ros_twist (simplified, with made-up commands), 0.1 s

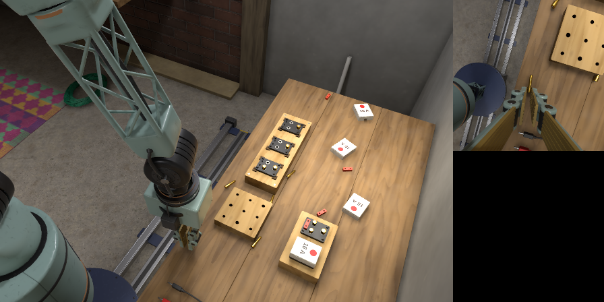R 260 -392 41, 4 1 -100, 17 -99 -1, 9. Base. Camera -80 -690 886, 58 32 -75, 48 -88 0

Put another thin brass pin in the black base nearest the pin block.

twist: {linear: {x: 0.122, y: -0.030, z: 0.158}, angular: {x: 0.31, y: 0.39, z: 0.45}}
gripper: {position: 0.000}
cmd_vel: {linear: {x: 0.000, y: 0.000}, angular: {z: 0.00}}
